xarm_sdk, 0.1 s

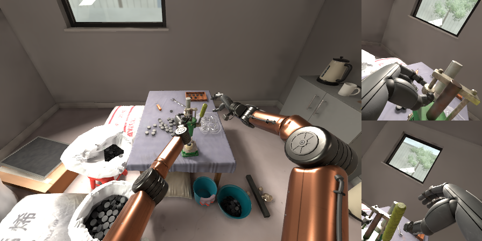R 734 -188 463, 55 53 -64, 72 9 69, 50, tips 12 8 105, 18 71 105, 3 71 105, -10 72 102. L 821 -47 330, 79 -57 -23, -58 -81 0, 8, tips 13 -25 104, 14 -55 105, 5 -36 61, -8 -34 54. Camera 67 -2 880, 79 -2 -62, -2 -100 0
right.set_servo_cartesian([734.5, -187.7, 462.8, 133.0, -19.5, 116.5])
right.set_gripper_position(532)
right.move_thumb(12.2, 8.0, 104.9)
right.move_index(17.6, 70.7, 105.0)
right.move_middle(3.4, 71.2, 105.3)
right.move_ring(-10.4, 71.6, 102.3)
left.set_servo_cartesian([820.9, -47.0, 329.7, -179.9, -76.7, -35.6])
left.set_gripper_position(82)
left.move_thumb(12.8, -25.3, 103.8)
left.move_index(13.6, -55.1, 104.8)
left.move_middle(5.4, -36.2, 60.6)
left.move_ring(-8.0, -33.6, 54.1)

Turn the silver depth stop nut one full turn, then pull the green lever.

right.set_servo_cartesian([734.4, -187.6, 462.9, 133.0, -19.5, 116.5])
right.set_gripper_position(535)
right.move_thumb(12.1, 7.7, 104.9)
right.move_index(17.6, 70.9, 104.7)
right.move_middle(3.4, 71.1, 104.9)
right.move_ring(-10.5, 71.4, 102.3)
left.set_servo_cartesian([820.3, -46.2, 330.9, -180.3, -76.7, -33.0])
left.set_gripper_position(0)
left.move_thumb(13.3, -29.6, 102.4)
left.move_index(13.6, -49.3, 103.4)
left.move_middle(5.4, -36.6, 62.0)
left.move_ring(-8.0, -33.8, 54.8)
